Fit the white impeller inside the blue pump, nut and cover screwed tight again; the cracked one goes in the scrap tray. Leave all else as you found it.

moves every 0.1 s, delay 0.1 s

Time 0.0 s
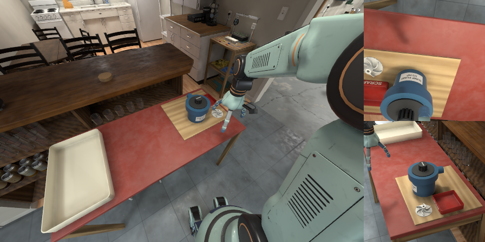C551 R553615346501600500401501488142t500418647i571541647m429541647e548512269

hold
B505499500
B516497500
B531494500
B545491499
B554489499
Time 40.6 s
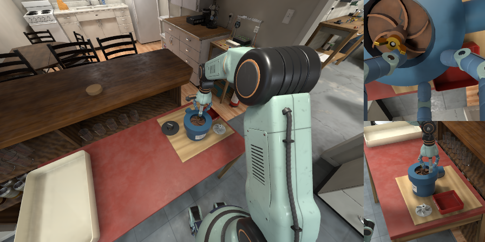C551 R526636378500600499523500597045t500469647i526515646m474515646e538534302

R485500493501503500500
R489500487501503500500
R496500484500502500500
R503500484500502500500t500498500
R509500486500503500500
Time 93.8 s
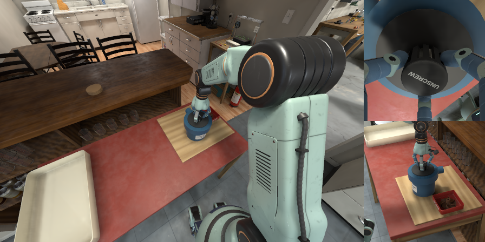C551 R523637367500600500551500414043t500471646i526515646m475515645e538528295

hold
hold
Rt500519492i476485488m524487488
Rt500507498i491495497m509495497
R500501501500498500500t500499500i501500500m499500500
R500501501500494500500t500497500i502501500m498502500
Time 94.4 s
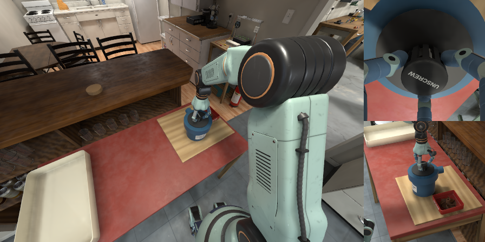C551 R523637367500600500542500409045t500470646i526516646m474515646e538528295

R500501500500481500500t500495500i504502500m497502500
R500501500500466500500i503501500
R500500500500455500500i503501500m498501500
R500500500500449500500t500498500i502501500m498501500
R500500500501447501500
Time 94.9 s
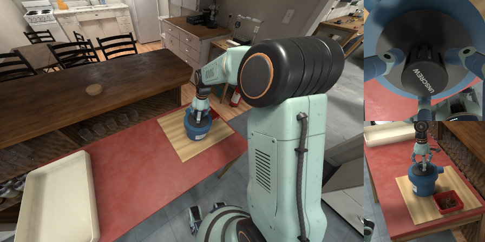C551 R523637367500600500589499454055t500465646i531518646m470518646e538528295

R500500500501447501500i501501500m498501500
R501500500500446500500
R500500500500446499500m499500501
R500500500500446500500
R500500500500446500500
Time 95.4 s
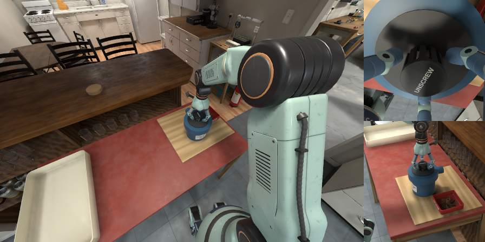C551 R523637367500600500591500541057t500464646i531519646m468518646e538528295

R500500500501447500500t500499501
R500500500501446500500
R500500500500446500500
R500500500500447500500
R500500500500447500500
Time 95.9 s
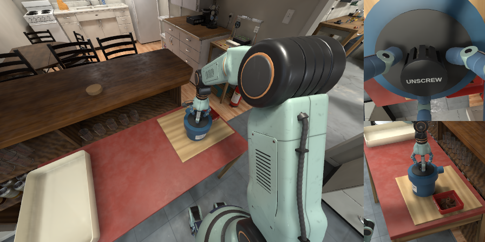C551 R523637367500600500505500600058t500463647i531519646m468518647e538528295

R500500500500446500500
R500500500500446500500
R500500500501450500500
R500500500501468500500
hold
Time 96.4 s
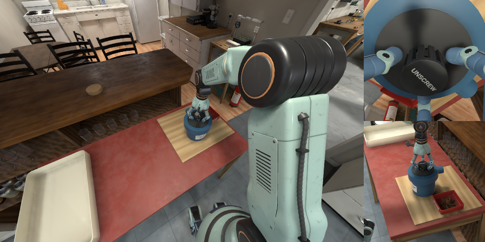C551 R523637367500600500428500570058t500463647i531519646m468518647e538528295

hold
hold
Rt500506500i497498501m505497500
hold
Rt500506499i496497500m505497499
Rt500506500i495497500m505497500
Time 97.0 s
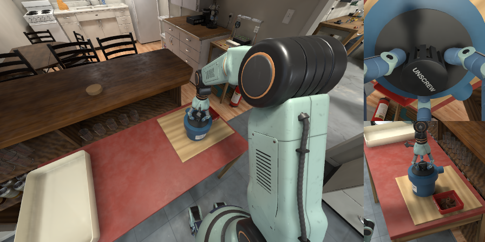C551 R523637367500600501426500567050t500468647i529517647m472516647e538528294

Rt500501500i495497500m505498500
Rt500501500i499499500m501500500
Rt500511495i487492494m513492494
R500500500t500522491i475485487m525486487
Rt500529487i467481480m533481480
Rt500527487
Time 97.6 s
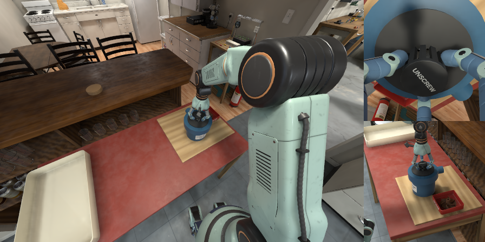C551 R523638367500600500426500567043t500470646i526515646m475514646e538528294

R500499500500511500500
R500499500499532500500
R500499500499547500500t500526488m531481481
R500499500500553500500
R499499500500553500500
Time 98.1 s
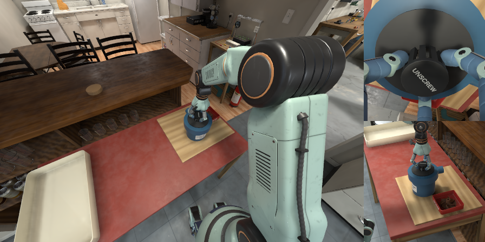C551 R523638367500600500468500595043t500471646i526514646m476515646e538528295

R499499500500552500500
R500499501499552500500
R500499501499553500500
R500499501500553500500
R500499501500553500500
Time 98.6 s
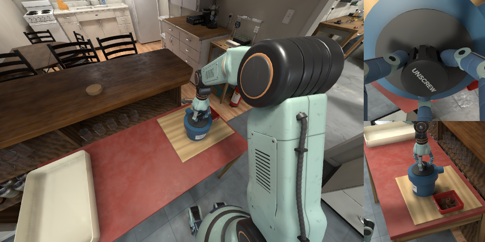C551 R523638367501600500561500579043t500471646i526514646m475515646e538528295

R500499501500553501500
R500499501500553501500i468483481m530480481
R500499501500552500500
R500499501499553500500
R500499501499553500500
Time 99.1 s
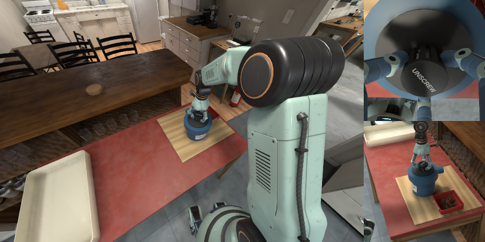C551 R523638367500600500600500493043t500471646i525515646m475514646e538528295

R500499501500554500500
R500499500500553500500
R500499500500552500500
R500499501500541500500
R500499500500521500500
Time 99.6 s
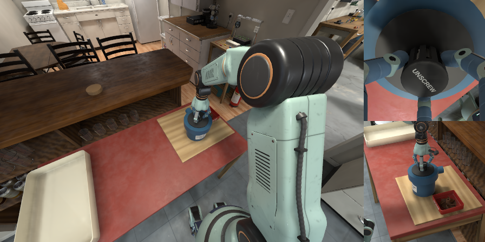C551 R523638367500600500546499411043t500471646i525515646m475515646e538528295

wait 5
R501498500
hold
hold
Rt500514495i483490493m517489492
R500498500t500501500i499500500m501500500
R500498500500498501500t500498500i502501500m498501500
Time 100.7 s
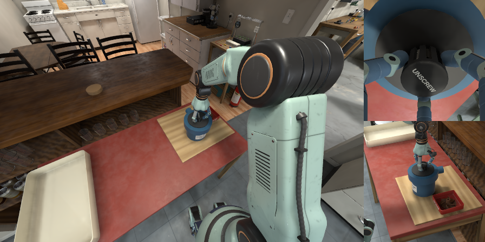C551 R523638367500600499542499409044t500470646i526515646m474515646e538528295

R500498500500494501500t500496500i503502500m497502500
R500499500501481500500t500494500i505502500m495503500
R500500500501467500500t500494500i505502500m495503500
R500500500500456500500t500497500i503501500m497502500
R500500500500450500500
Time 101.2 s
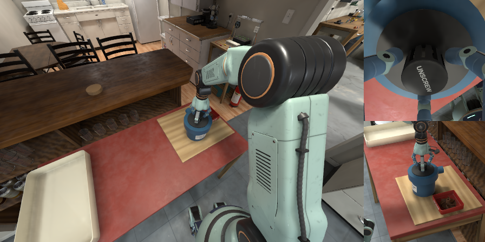C551 R523637367500600500571500430058t500463647i531518647m468518647e538528295

R500500500500447500500
R500500500501447500500
R500500500501447500500
R500500500500447500500
R500500500500447500500
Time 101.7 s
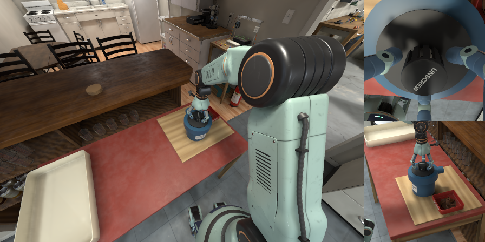C551 R523637367500600500596500529058t500463646i532518647m468519647e538528295

R500500500500447500500
R500500500501447500500
R500500500501447500500
R500500500500447500500
R500500500500446500500
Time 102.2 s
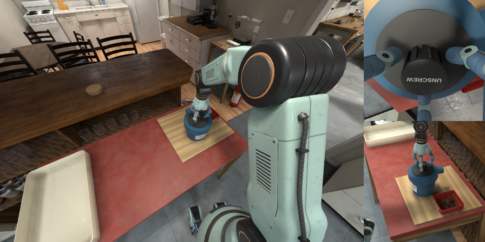C551 R523637367500600500537500593058t500463646i532518647m468519647e538528295

R500500500500448500500
R500499500501447500500
R500499500501447500500
R500500500500447500500
R500500500500447499500
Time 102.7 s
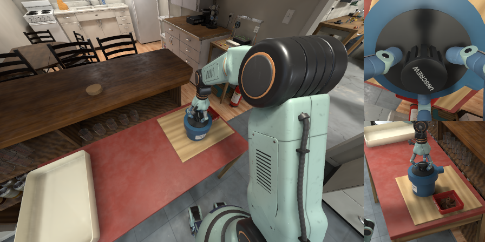C551 R523637367500600500435500576058t500463646i532518647m468519647e538528295

R500500500501451500500
R500500500500469500500
R500500500500488500500
hold
hold
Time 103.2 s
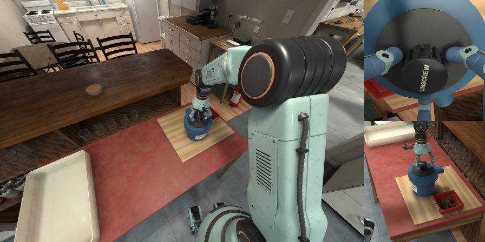C551 R523637367500600500407500537058t500463646i532518647m468519647e538528295

hold
hold
hold
R500501500
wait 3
Rt500505500i496498500m504498500
hold
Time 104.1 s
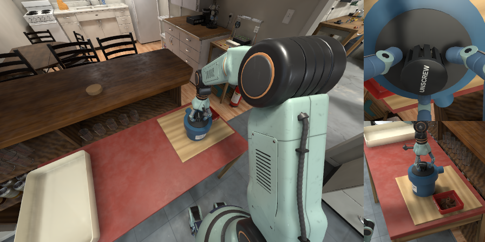C551 R523638367500600500407500538058t500463646i532518647m468519647e538528295

Rt500505500i496498500m504498500
Rt500505500i496498500m504497500
Rt500505500i496498500m504497500
Rt500499500i496498500m504497500
Rt500507498i492495497m509495497
Rt500523490i473484485m527484485
